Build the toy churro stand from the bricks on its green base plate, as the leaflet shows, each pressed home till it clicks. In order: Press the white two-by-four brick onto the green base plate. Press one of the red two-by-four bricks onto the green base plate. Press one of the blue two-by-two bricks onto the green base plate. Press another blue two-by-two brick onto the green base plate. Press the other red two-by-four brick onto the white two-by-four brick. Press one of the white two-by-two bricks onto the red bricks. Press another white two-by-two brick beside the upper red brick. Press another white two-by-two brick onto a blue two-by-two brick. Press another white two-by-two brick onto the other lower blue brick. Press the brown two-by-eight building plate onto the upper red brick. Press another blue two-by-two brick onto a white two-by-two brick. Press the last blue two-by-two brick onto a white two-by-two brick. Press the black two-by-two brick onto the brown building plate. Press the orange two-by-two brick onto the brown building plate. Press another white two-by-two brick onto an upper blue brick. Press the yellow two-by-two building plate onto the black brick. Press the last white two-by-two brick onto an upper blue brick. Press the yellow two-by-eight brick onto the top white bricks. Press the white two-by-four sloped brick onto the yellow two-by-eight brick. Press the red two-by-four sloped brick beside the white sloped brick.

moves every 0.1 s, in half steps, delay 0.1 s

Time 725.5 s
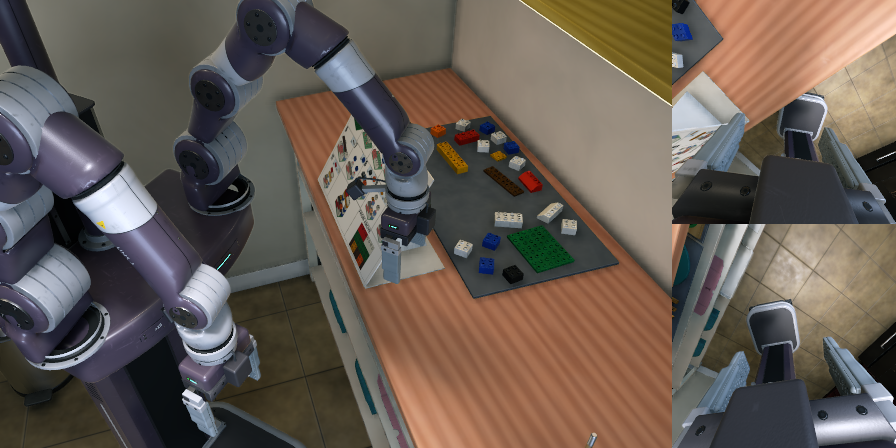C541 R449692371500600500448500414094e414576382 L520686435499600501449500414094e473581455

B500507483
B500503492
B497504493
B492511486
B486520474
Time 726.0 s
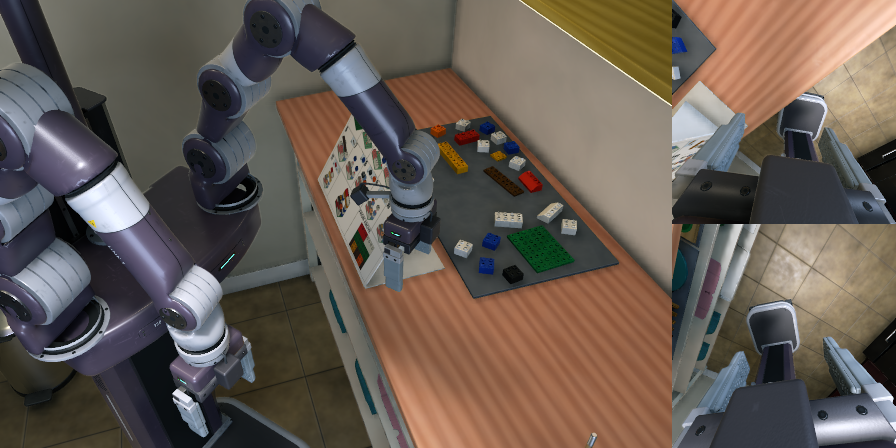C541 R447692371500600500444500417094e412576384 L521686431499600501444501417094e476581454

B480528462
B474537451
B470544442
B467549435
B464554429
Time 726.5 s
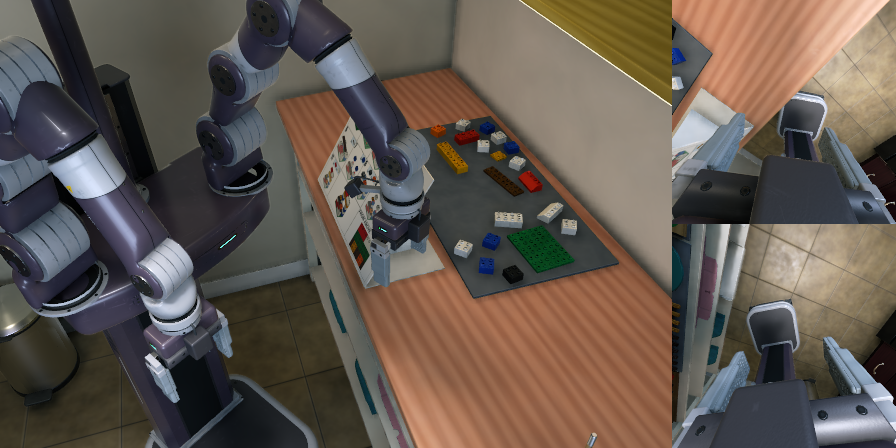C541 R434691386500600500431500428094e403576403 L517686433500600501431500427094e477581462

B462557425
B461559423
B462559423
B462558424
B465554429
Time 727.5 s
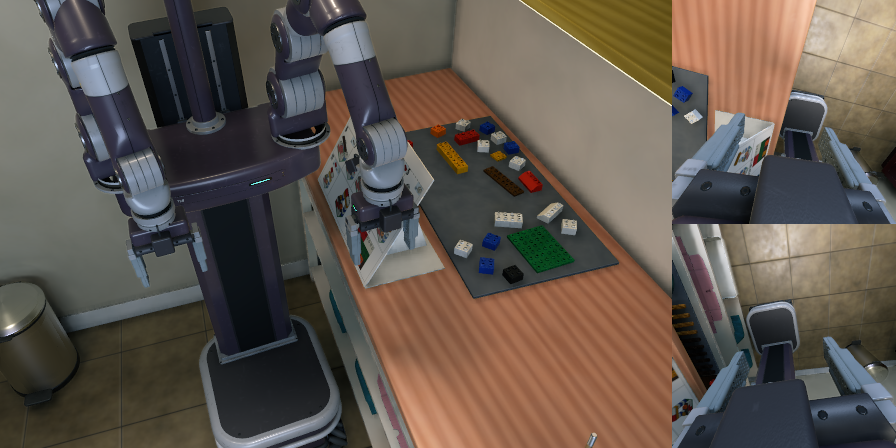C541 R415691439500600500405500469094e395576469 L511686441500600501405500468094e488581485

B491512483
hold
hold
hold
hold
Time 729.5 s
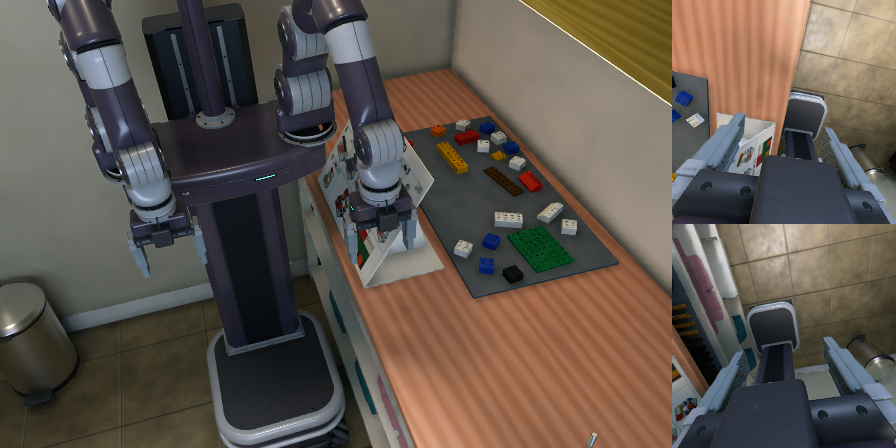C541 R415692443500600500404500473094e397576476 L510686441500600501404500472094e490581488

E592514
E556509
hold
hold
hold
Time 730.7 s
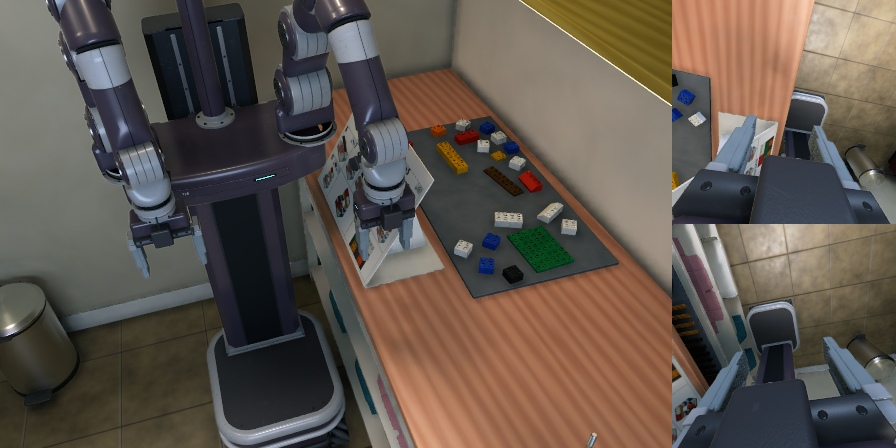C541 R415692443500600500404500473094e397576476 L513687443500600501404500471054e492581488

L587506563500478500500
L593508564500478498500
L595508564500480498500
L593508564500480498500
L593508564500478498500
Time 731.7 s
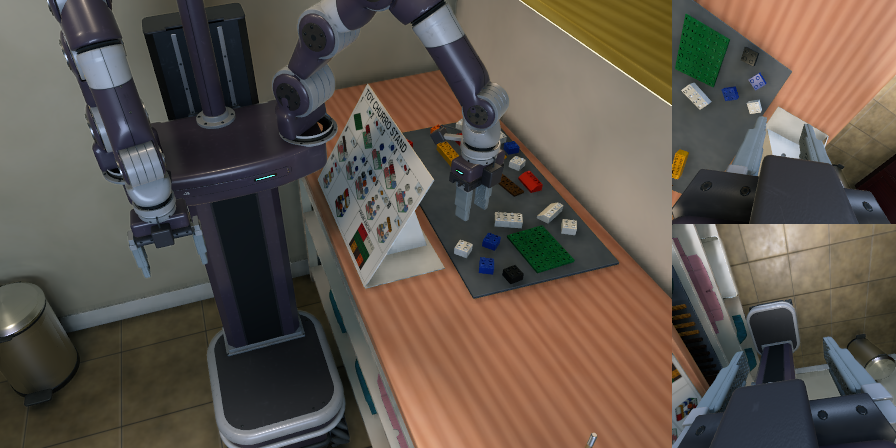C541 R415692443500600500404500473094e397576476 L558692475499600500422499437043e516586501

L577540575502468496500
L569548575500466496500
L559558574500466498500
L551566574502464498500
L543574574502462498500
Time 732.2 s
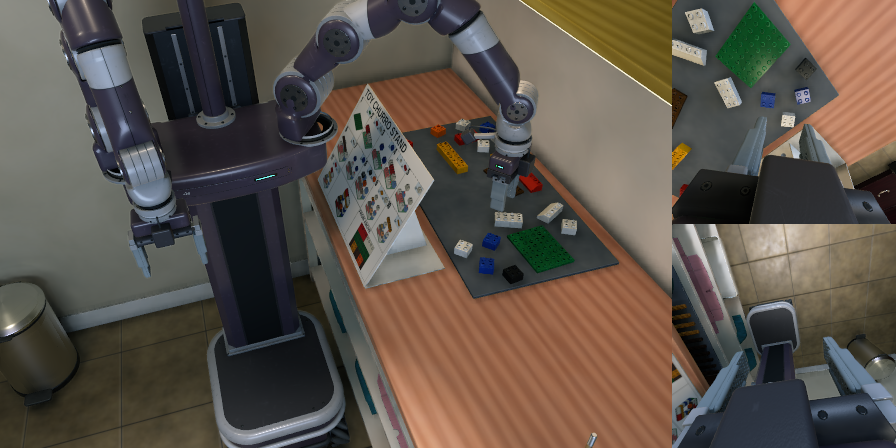C541 R415692443500600500404500473094e397576476 L578704494499600499443499418043e531597509

L535578575500460498500
L533578571500462498500
L531574567502464498500
L522560553502472498500
L514542537500480498500
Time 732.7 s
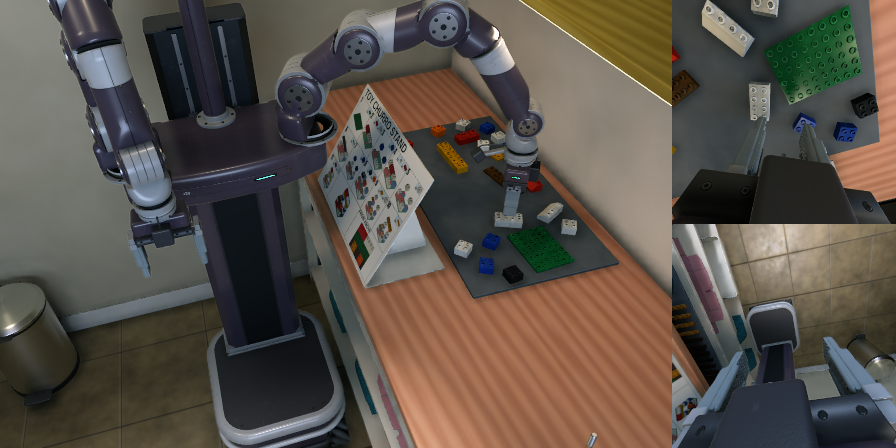C541 R415692443500600500404500473094e396576476 L587724512499600500473499404043e544612518

L507520520500488498500
L500506508
hold
hold
hold
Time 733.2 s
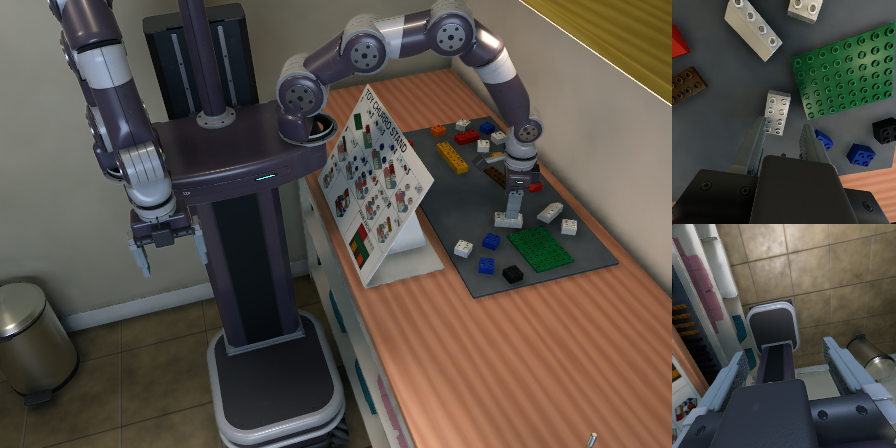C541 R415692443500600500404500473094e396576476 L589730517500600500483500401043e546618520

hold
L498496500
hold
hold
L498496502
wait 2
L498506506
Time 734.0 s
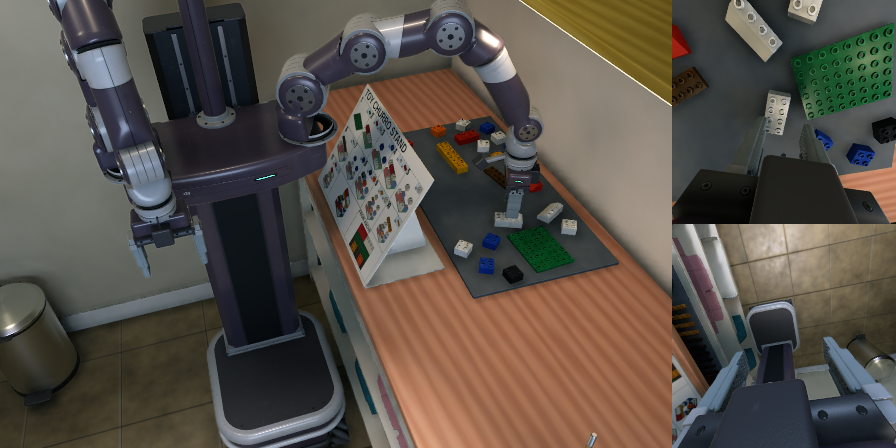C541 R415692443500600500404500473094e396576476 L590729517500600500483500401043e546617520

L498516510
L501532514500502500500
L501544516
L500544512
L498532506
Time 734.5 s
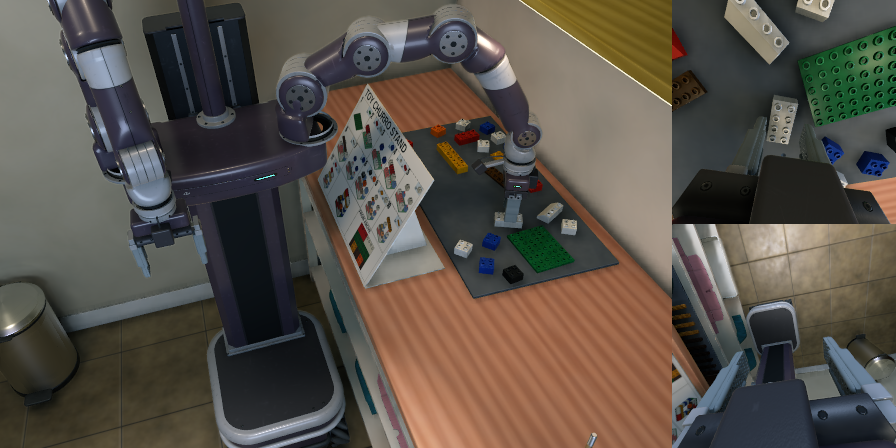C541 R415692443500600500404500473094e396576476 L590736520499600500482500402043e548623522

L498514502
L496502500
hold
hold
L498498500500500500460
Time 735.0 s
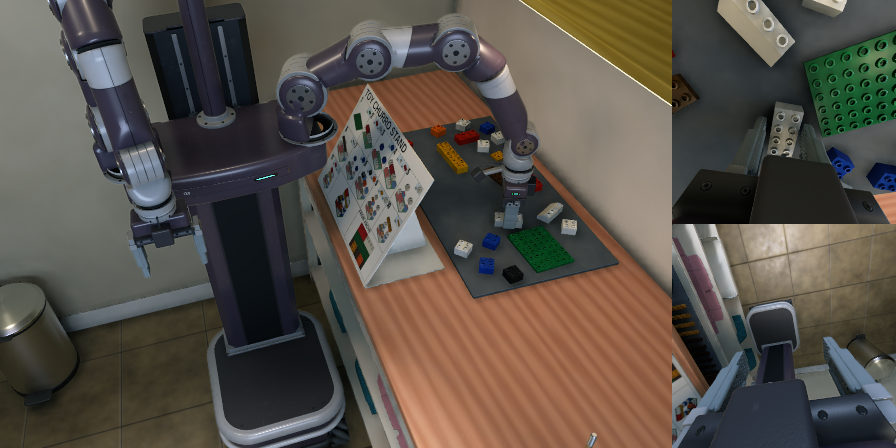C541 R415692443500600500404500473094e396576476 L590740520500600500482500402043e549626522

L498498500500500500460
L498498502500500500469
hold
hold
L498498500
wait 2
L498472500
L498450498500502498500
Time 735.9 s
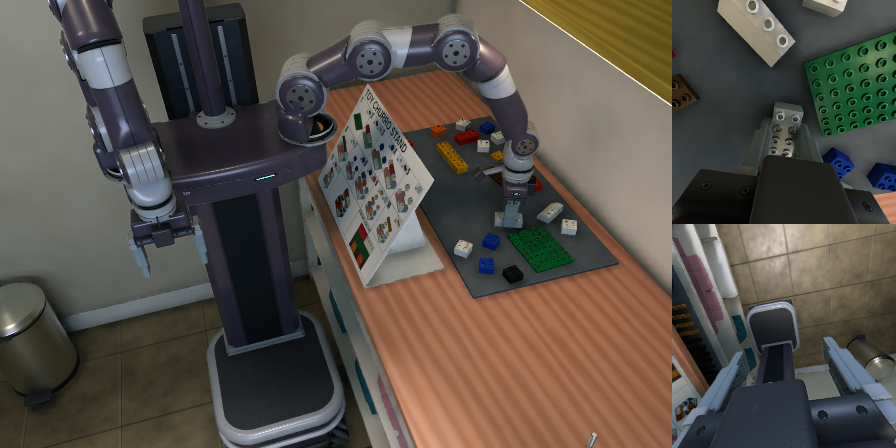C541 R415692443500600500404500473094e396576476 L590740520499600500482500402030e549626522

L502444488500512500500
L503456476500524500500
L507470466500532500500
L508482460500536500500
L508490458500538500500
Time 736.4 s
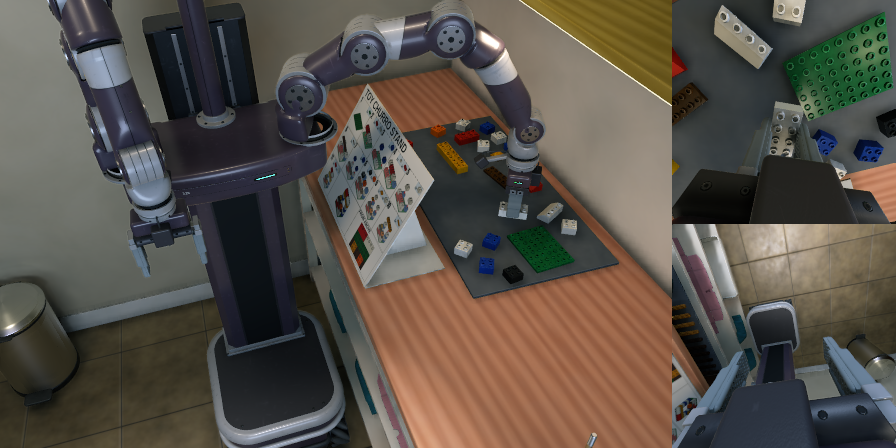C541 R415692444500600500404500473094e396576476 L591730516500600500468500405030e547618520

L506494458500536500500
L506494460500536500500
L506494460500538500500
L508496460500538500500
L508500460500538500500
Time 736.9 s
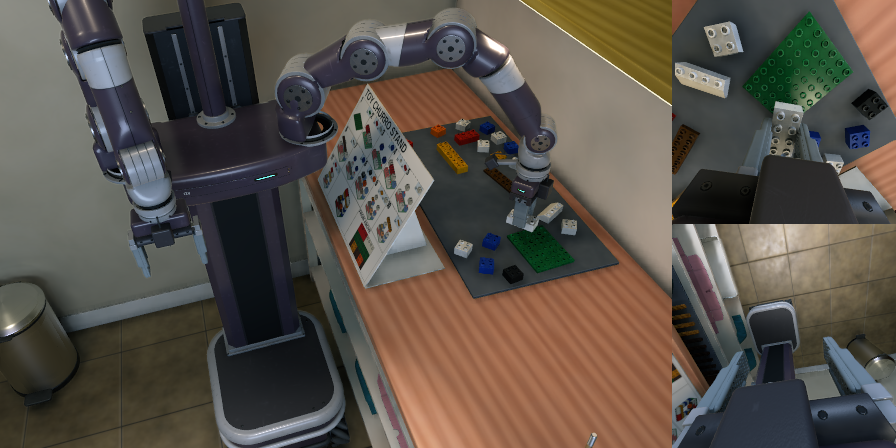C541 R415692443500600500404500473094e396576476 L594728506500600501441500419030e547620513

L506500460500538498500
L506500460500536498500
L506500460500536500500
L508504462500538500500
L508508462498538500500
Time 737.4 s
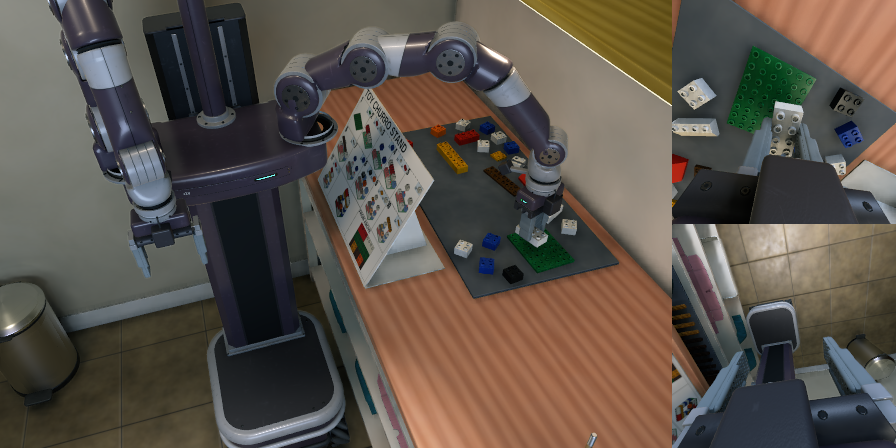C541 R415692443500600500404500473094e396576476 L596729494500600501415500447030e547624507

L507514464498534500500
L503522474500522498500
L501528486500512498500
L500518496
hold
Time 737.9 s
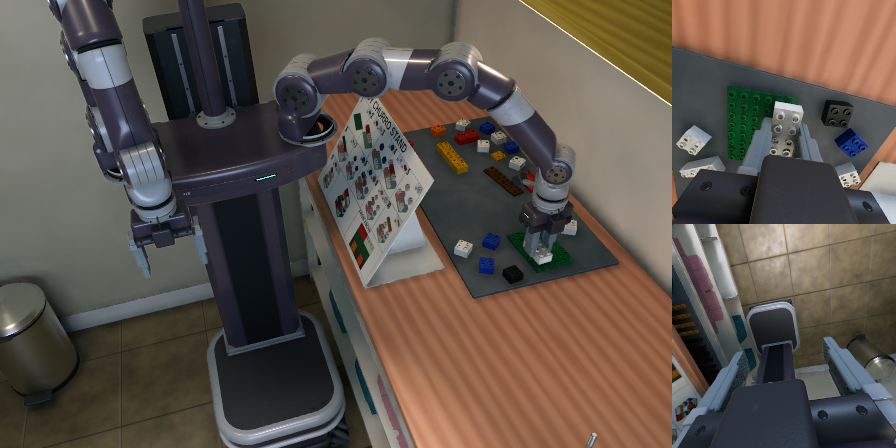C541 R415692443500600500404500473094e396576476 L598734486500600501405500469030e547632502

hold
L496498502
hold
L498502504500498500500
L498504506500496500500
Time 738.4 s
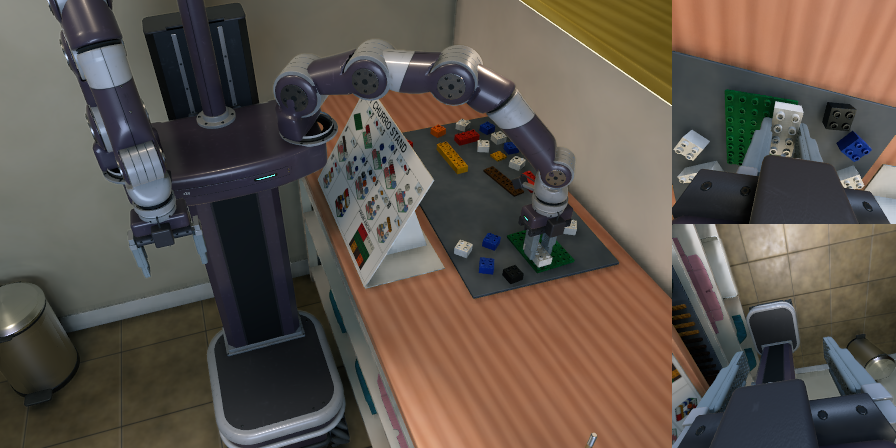C541 R415692443500600500404500473094e396576476 L598735486500600501405500470030e548633502

L498506506
L498506502
hold
hold
hold
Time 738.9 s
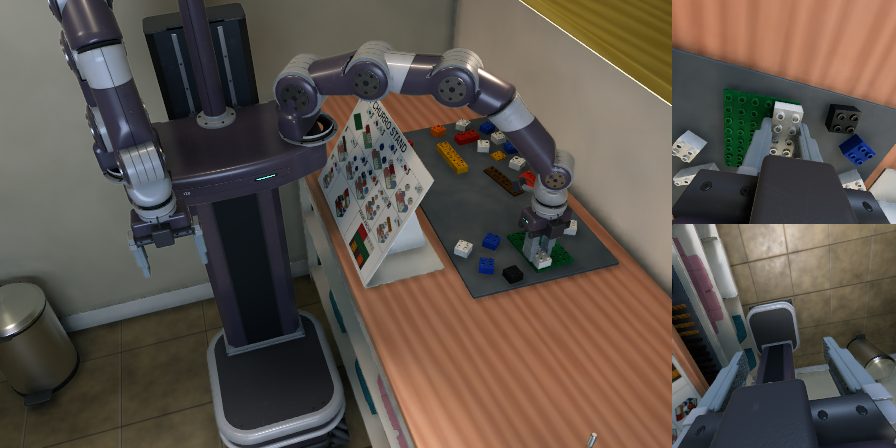C541 R415692443500600500404500473094e396576476 L599737486500600501405500468030e548634502

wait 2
L496500502
hold
L498502502
L498506500
L498514500
L496520502
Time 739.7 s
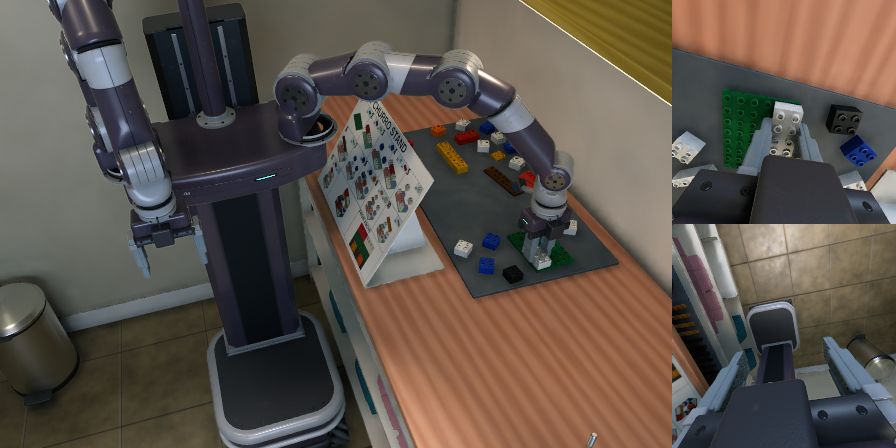C541 R415692443500600500404500473094e396576476 L598738486500600501405500468030e548635502

L496530502502500502500
L496538502
L496534502500500502500
L496532502500500500500
L496516502
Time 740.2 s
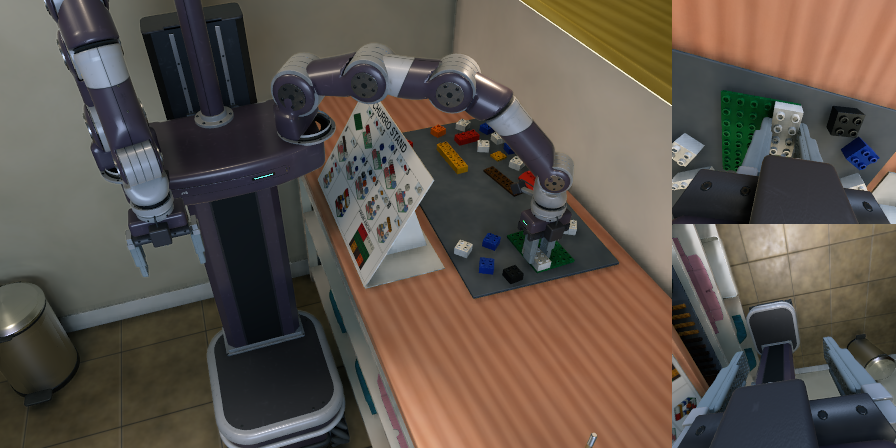C541 R414692444500600500404500473094e397576476 L598739486500600501405500468030e549638502

L496502502
L496498502
hold
hold
L496498500502500500513
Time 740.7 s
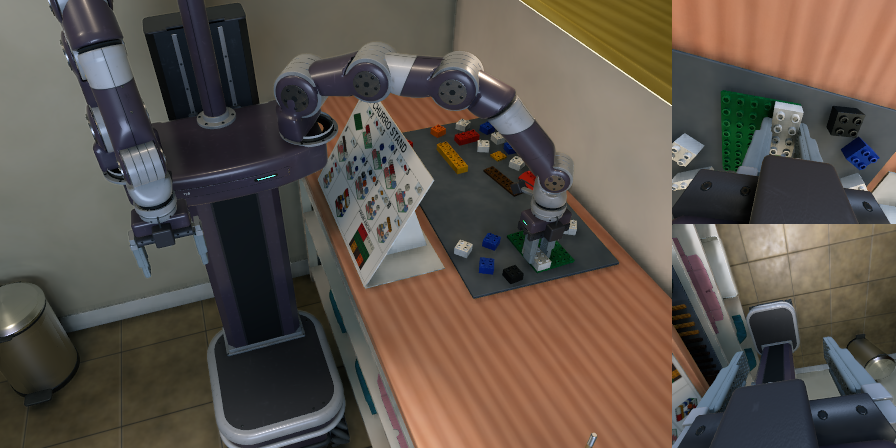C541 R415692443500600500404500473094e397576476 L598739486500600501405500468030e548636502

hold
hold
hold
hold
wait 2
L498476502
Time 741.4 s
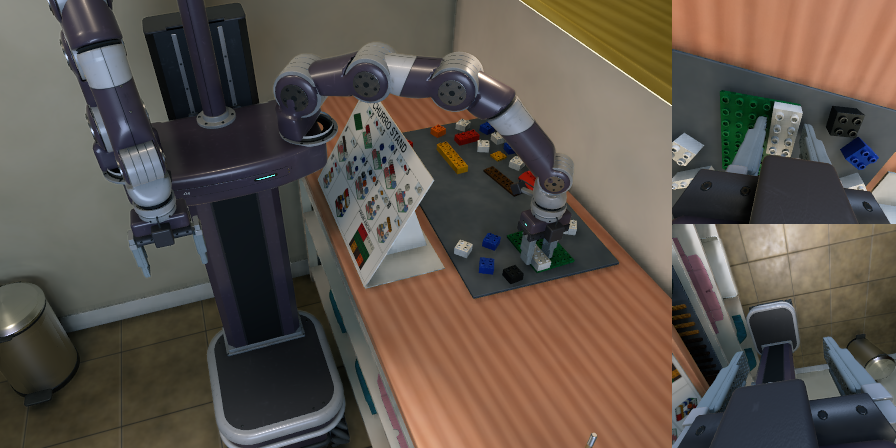C541 R415692443500600500404500473094e396576476 L598739486500600502405500468043e548636502

L494456508
L479454537500496500500
L461470570500492502500
L452480592502490502500
L448488600502490502500
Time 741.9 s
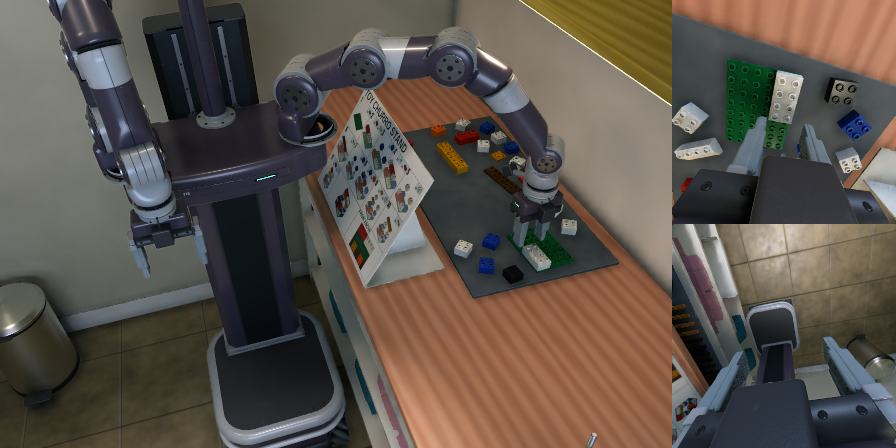C541 R415692443500600500404500473094e396576476 L593731496499600502406500465043e547625506

L446492600502490502500
L446494598502490502500
L446494598504490502500
L446494600504490502500
Re500500502 L446496600502490502500e494472560
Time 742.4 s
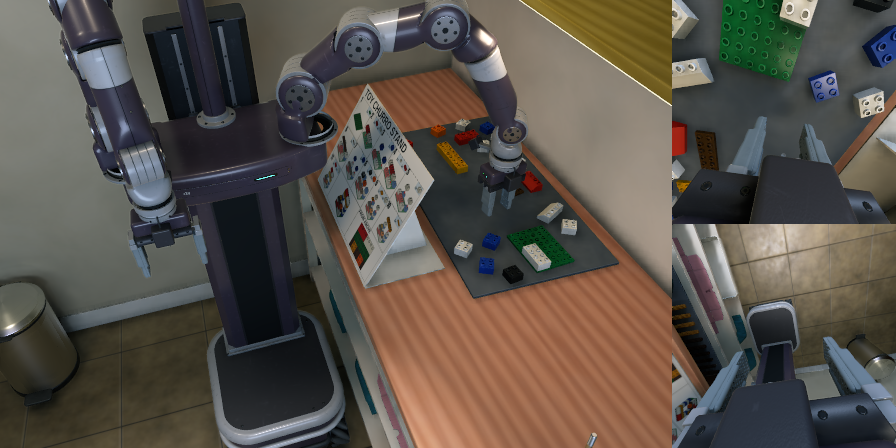C541 R415692443500600500404500473094e396576476 L580729521498600503410500457043e544614520

L446498600502490502500
L446498600504490502500
L446498600504492502500
L446498598504490500500
L448500598502490500500
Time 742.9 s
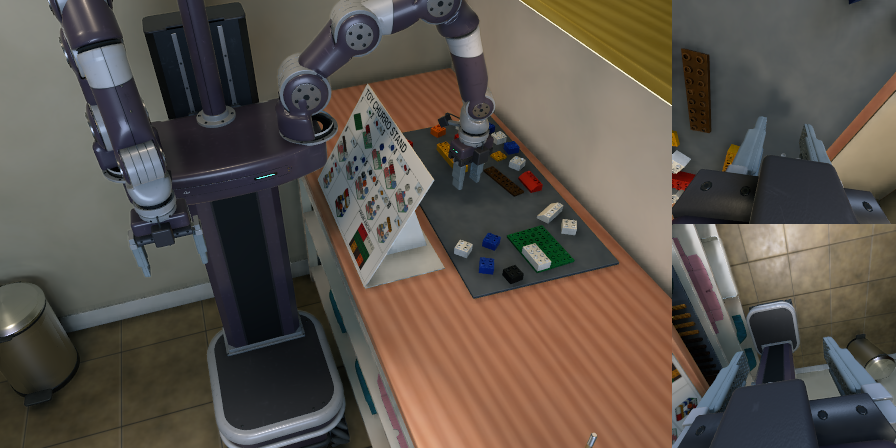C541 R415692444500600500404500473094e396576476 L566729546497600504414499450043e541608537

L446500598502490502500
L446500600504490502500
L448500600504490502500
L446502600504490502500
L446502600504490502500
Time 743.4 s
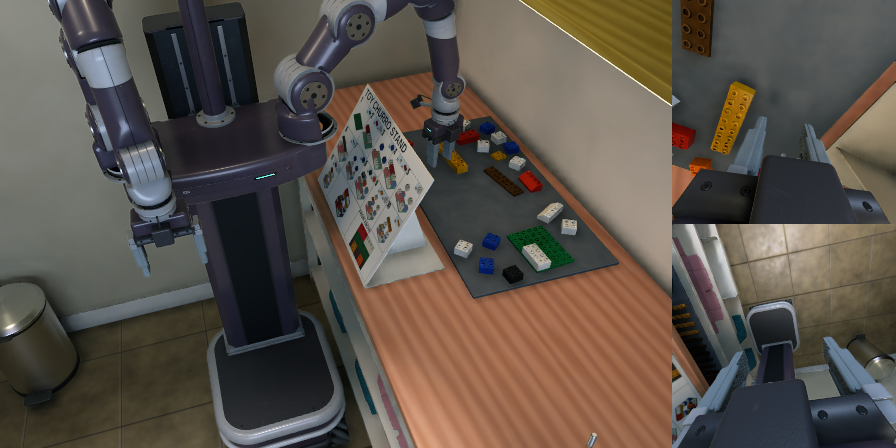C541 R415691444500600500404500473094e396576476 L552729571496600505419499442043e534607555

L446502598504490502500
L448504598504490502500
L448506598504490502500
L448506598502490502500
L452508594502492502500
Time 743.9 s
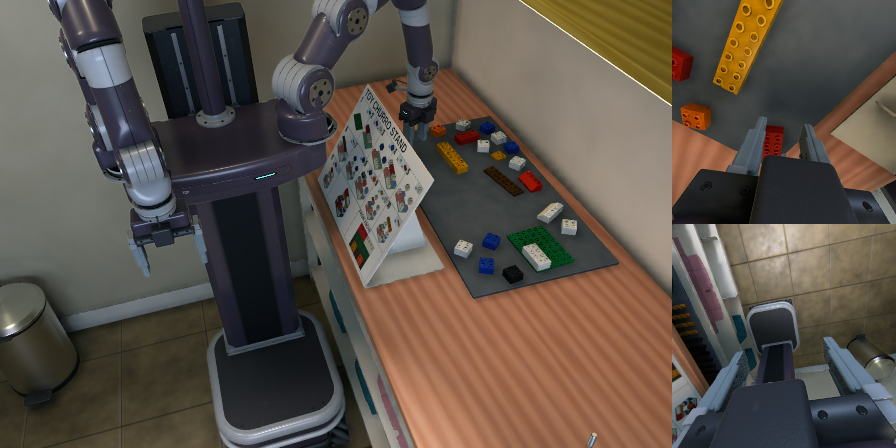C541 R415691444500600500404500473094e396576476 L540731594494600506423500436043e524609572

L461510574504494502500
L472510551504496500500
L485506527
L494500508502498500500
hold
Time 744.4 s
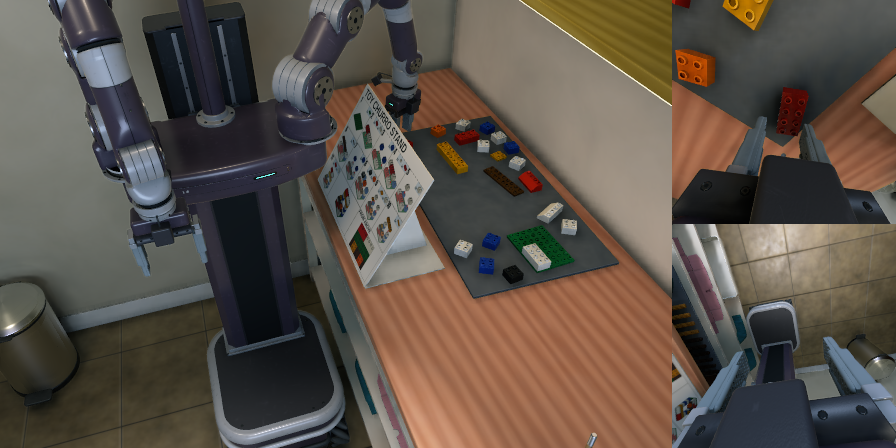C541 R415691444500600500404500473094e396576476 L531733611494600507427500432043e517613583

L500498498
hold
hold
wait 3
L500502492
L499506486500498500500
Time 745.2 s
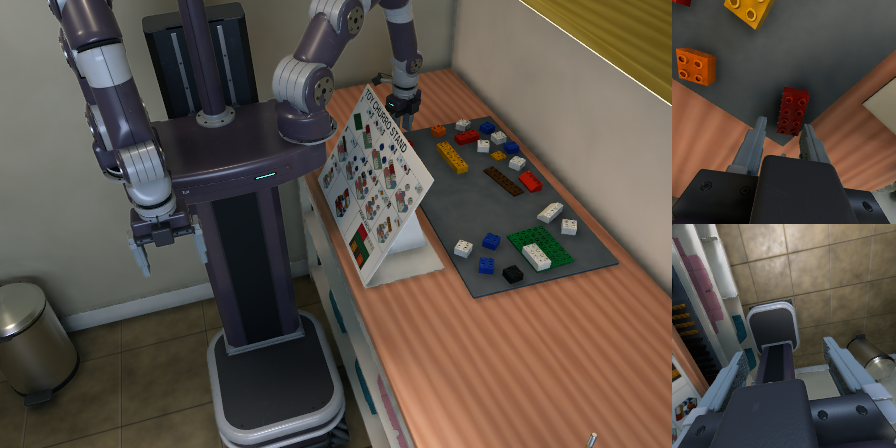C541 R415691444500600500404500473094e396576476 L531733610493600507427500432043e517613583

L499518482500496500500
L499528484
L498530488
L498522496
L498512498
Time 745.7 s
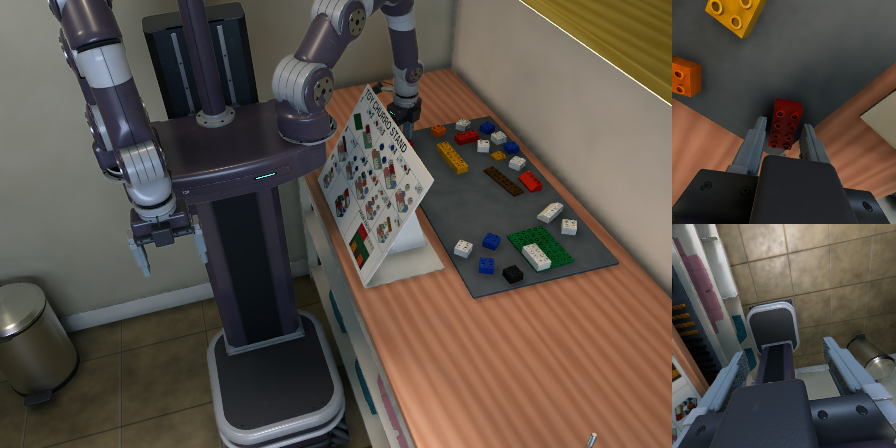C541 R415691444500600500404500473094e396576476 L531739607493600507428500430043e519617583

hold
hold
hold
L498498498500500500460
L498498498500500500460
L498498498500500500462
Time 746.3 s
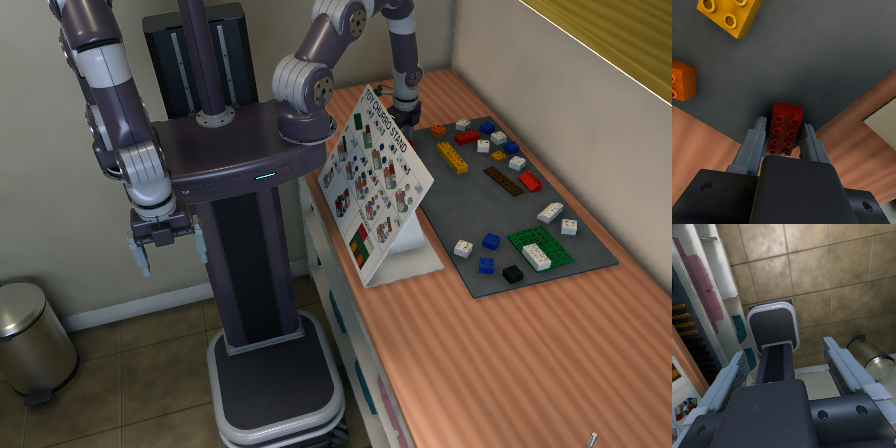C541 R415691444500600500404500473094e396576476 L531741607493600507428500430038e520618583

hold
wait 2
L500472500
L502450494
L517446467500504500500
L533458437500506500500
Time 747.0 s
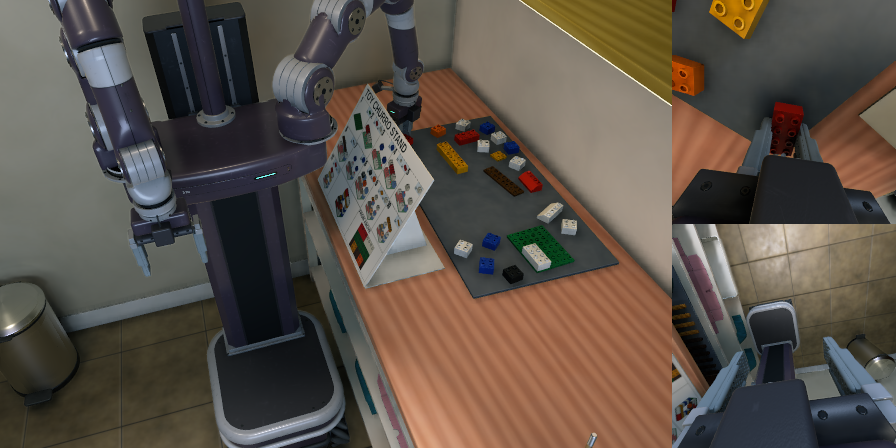C541 R415691444500600500404500473094e396576476 L531736607493600507428500430030e519614582

L548472412500510500500
L554484400500512500500
L556490396498512500500
L556492396498512500500
L556494398498512500500
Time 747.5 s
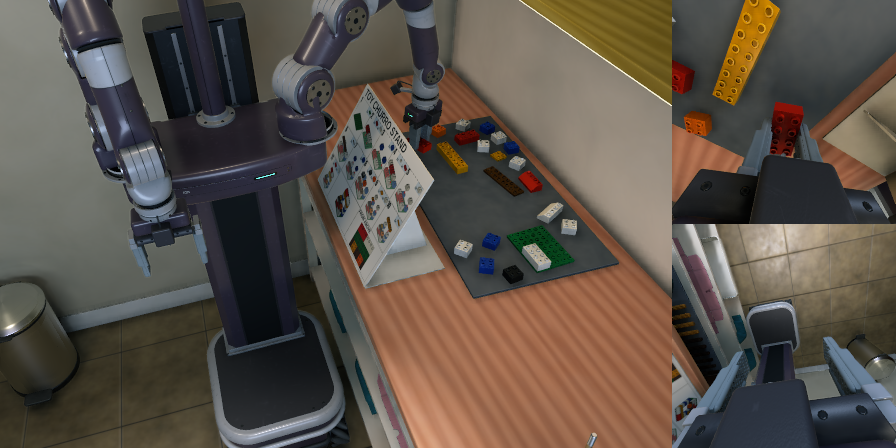C541 R415691444500600500404500473094e396576476 L544729586493599509423500437030e527607566

L556496398498512498500
L556496396498512498500
L554496398498512500500
L556498398498512500500
L556498398498512498500
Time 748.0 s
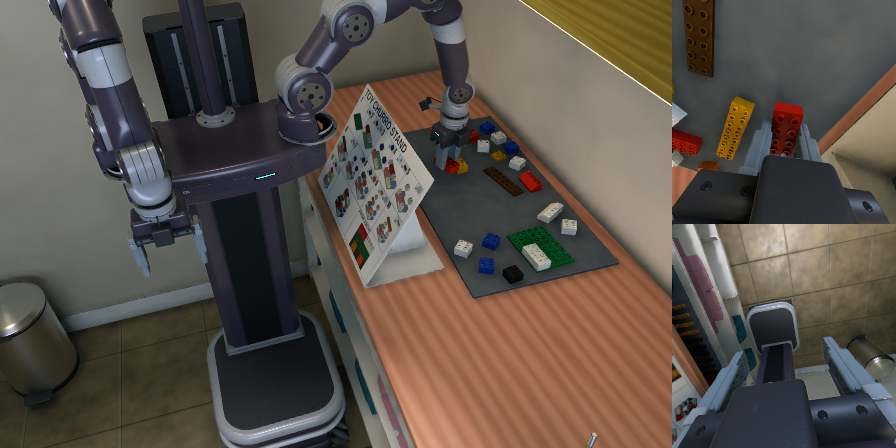C541 R415691444500600500404500473094e396576476 L557728563494599509417500445030e536606546

L556498398498514498500
L556498398498514500500
L556500398498512500500
L556502398498512500500
L556502398498512498500
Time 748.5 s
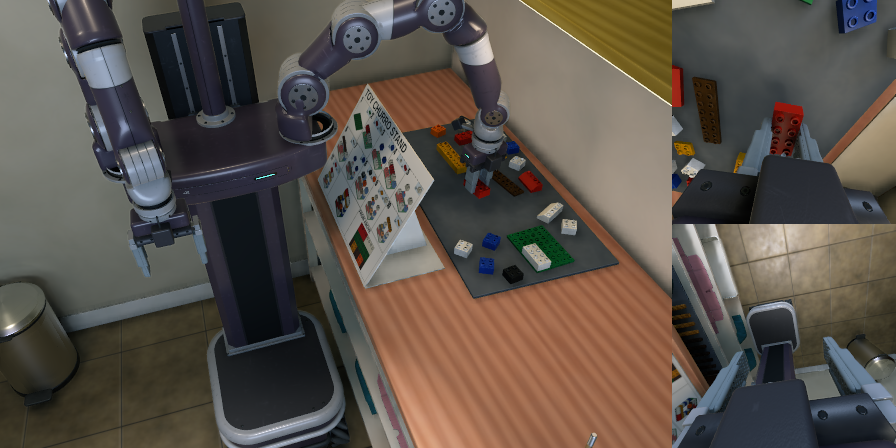C541 R415692444500600500404500473094e396576476 L574727535495599510411500455030e542610528

L556504400498512498500
L556506400498512498500
L552508406498512498500
L541510426498510498500
L526510451498506500500
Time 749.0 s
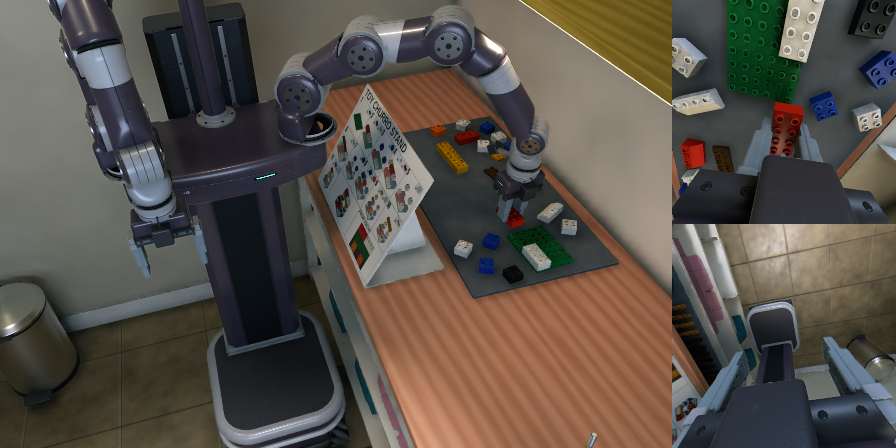C541 R415692443500600500404500473094e396576476 L589729509496599510406500465030e546620512

L513506475
L504502492
hold
hold
hold
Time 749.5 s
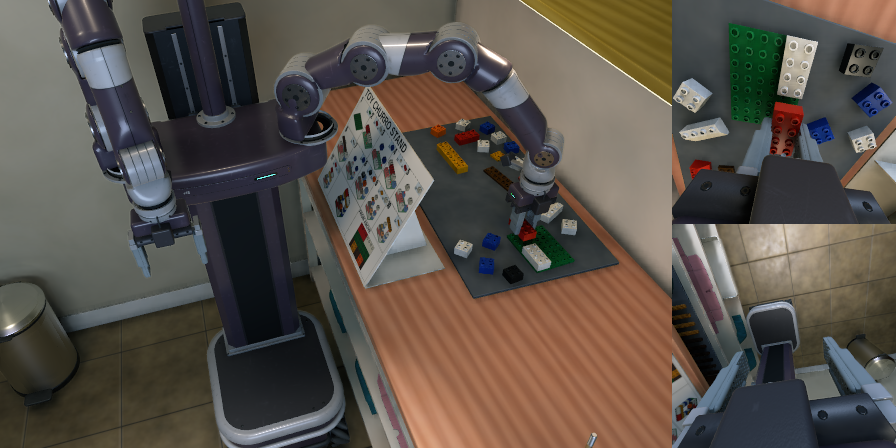C541 R415692443500600500404500473094e396576476 L593731502496599510405500468030e547624508

hold
hold
L496496504
hold
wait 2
L498520500
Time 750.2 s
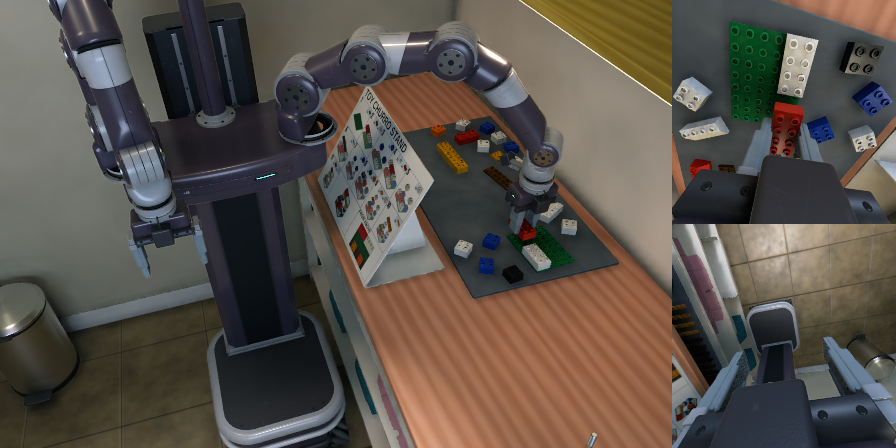C541 R415692443500600500404500473094e396576476 L593731503496599510405500468030e547624508

L496538498500502500500
L498534498
L498516498
L498504498500500498500
hold
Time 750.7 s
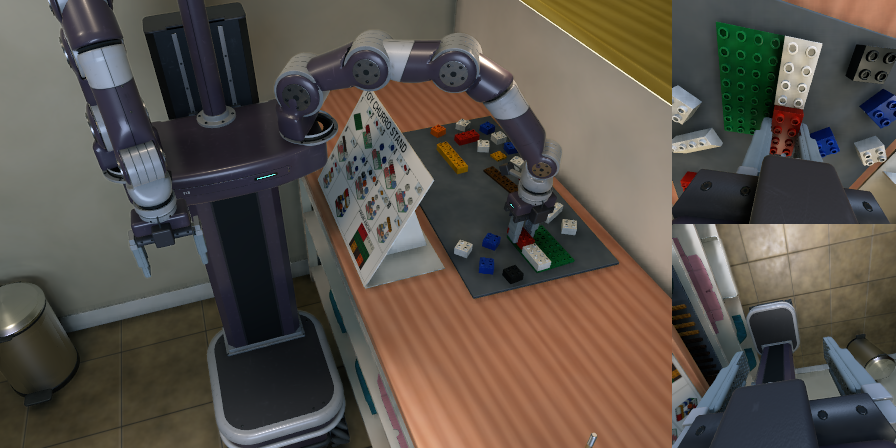C541 R415692443500600500404500473094e396576476 L593737502496599510405500469030e548629508

L498496502
hold
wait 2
L498498500
hold
hold
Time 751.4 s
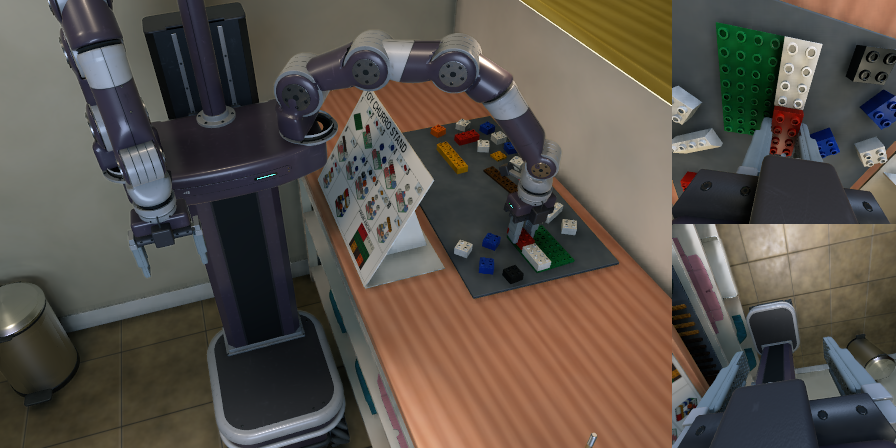C541 R415692443500600500404500473094e396576476 L593737502497599510405500469030e548630508

hold
L498498500
L498500500502500500500
L498502500
L498506500
L498512500
L496520502
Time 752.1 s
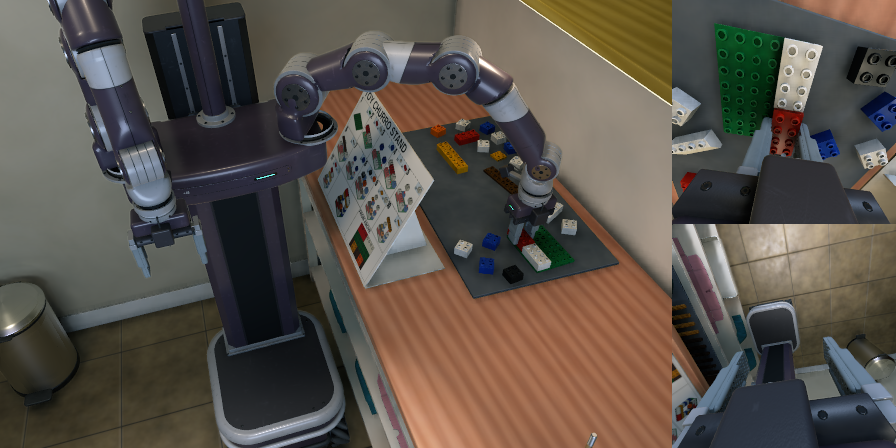C541 R415692443500600500404500473094e396576476 L593738502497599511405500468030e548631507

L496528502
L496536502
hold
L498530502500500500500
L498516502
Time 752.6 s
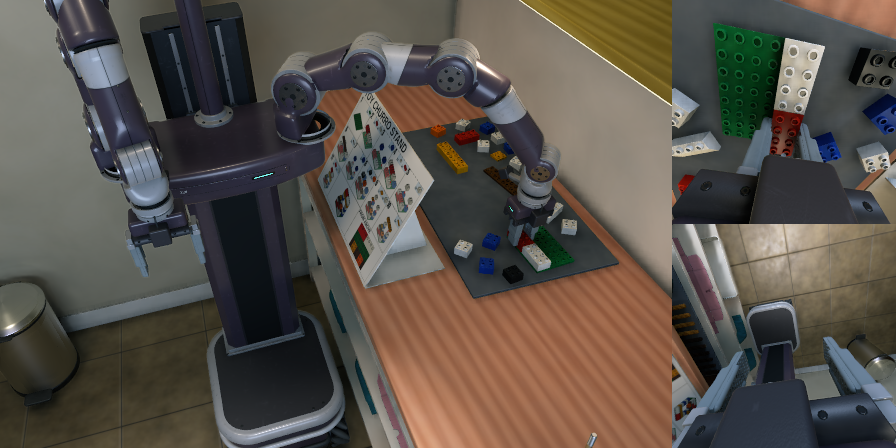C541 R414692444500600500404500473094e397576476 L593739502497599510405501468030e549633507

L498502502500500502500
L496498502
hold
hold
hold
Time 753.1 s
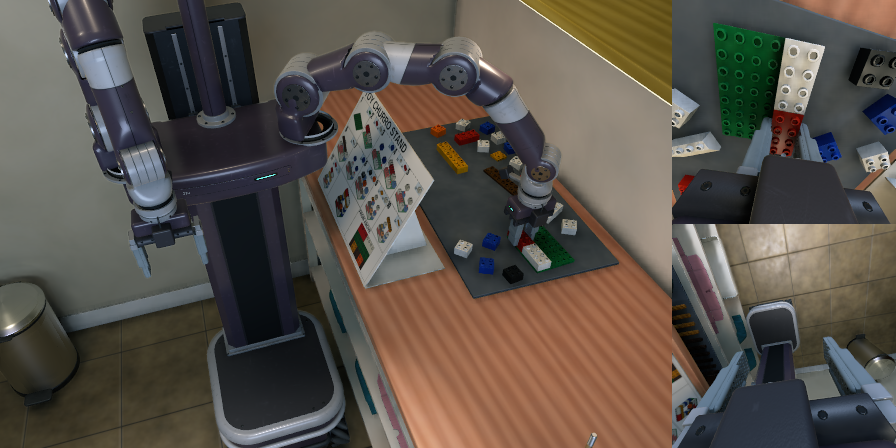C541 R415692443500600500404500473094e396576476 L593739502497599510405500468030e548631507

L496498500500500500513
hold
hold
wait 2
L498498502
hold
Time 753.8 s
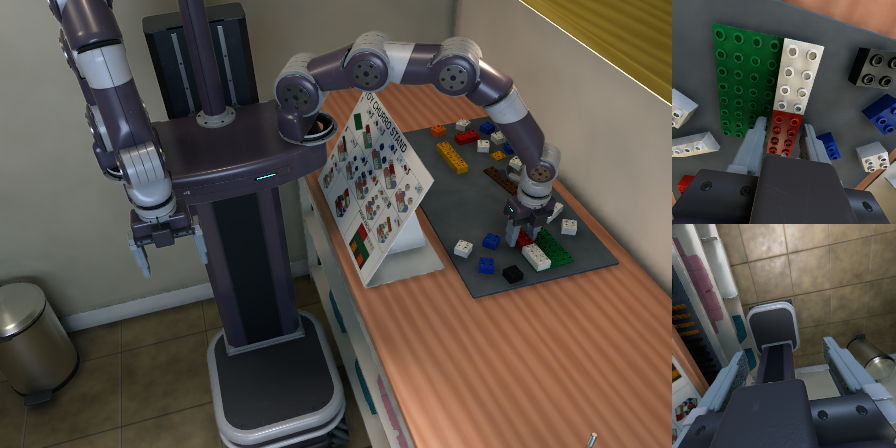C541 R415692443500600500404500473094e396576476 L593739502497599510405500468043e548631507

hold
L498472500
L498450506500498500500
L503452534498486498500
L509468564498474494500
L513480582496466492500
